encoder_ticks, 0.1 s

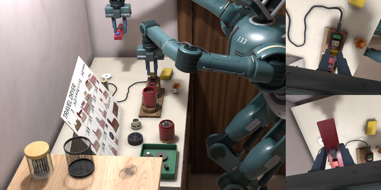R joints 122 26 -126 48 -56 96 115, 588 -301 227, 0 -1 -100, -98 20 0, 34. L joints 103 0 -93 71 -77 90 -30, 468 -74 120, 0 -1 -100, -98 20 -1, 19. Torso joints 277. Base. Camera 561 1622 1077, -2 -85 -53, -100 7 -7
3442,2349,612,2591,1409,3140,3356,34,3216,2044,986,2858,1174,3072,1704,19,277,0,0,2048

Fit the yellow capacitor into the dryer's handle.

3441,2349,612,2590,1409,3141,3355,24,3209,2045,981,2861,1169,3065,1707,14,276,0,0,2048
